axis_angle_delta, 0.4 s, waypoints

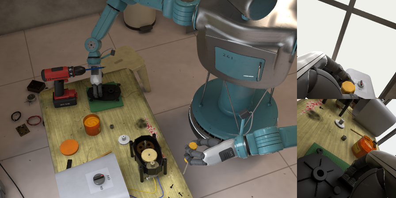R 365 -579 38, 0 0 -100, 91 42 0, 42, tips 15 14 124, 21 71 125, 4 71 125. L 720 -8 391, -24 -84 -49, -96 28 0, 14, tips 15 -31 124, 21 -57 125, 4 -63 124. Camera 1331 165 1314, -59 -30 -75, -42 90 -3

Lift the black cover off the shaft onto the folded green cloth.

right position: 0.0 0.0 -0.1; rotation: -0.08 0.06 1.00 0.2; gripper: 4.8; thumb: 0.0 -0.4 0.0; index: 0.0 0.4 0.0; middle: 0.0 0.4 0.0
left position: 0.1 -0.1 0.0; rotation: 0.95 0.29 -0.07 0.1; gripper: 0.0; thumb: 0.1 -2.5 -0.9; index: -0.1 1.5 -0.6; middle: 0.0 1.1 -0.5
